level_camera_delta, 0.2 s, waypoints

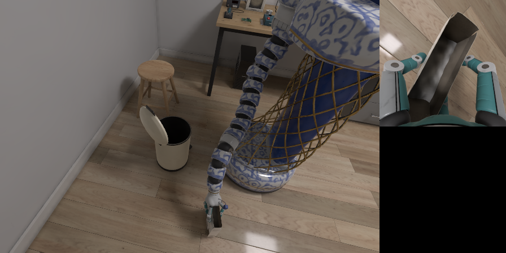R 210 1088 303, 4 84 -55, -100 -1 -8, 62, tips 0 -44 147, 30 22 146, -29 20 145. Camera 1249, 6 75 66, 100 -8 0

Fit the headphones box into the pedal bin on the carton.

R502461501500500500485t500517497i492486497m506490498
